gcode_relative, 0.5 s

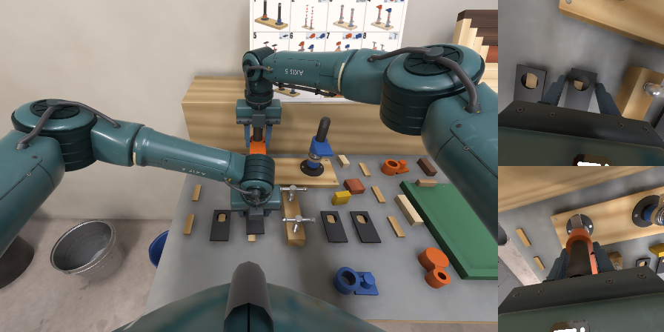R 586 -25 132, -1 -1 -100, -2 -100 1, 44. L 426 -14 20, 25 1 -97, 3 -100 0, 57. Base. Head 0 44. Camera 112 0 495, 72 0 -69, 0 -100 0

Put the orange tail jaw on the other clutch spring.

T1 G91 G1 X0.3 Y0.2 Z-1.5 A0.0 B0.0 C0.0 S59.7
T2 G91 G1 X0.2 Y0.1 Z-0.6 A-0.5 B0.0 C0.0 S36.9
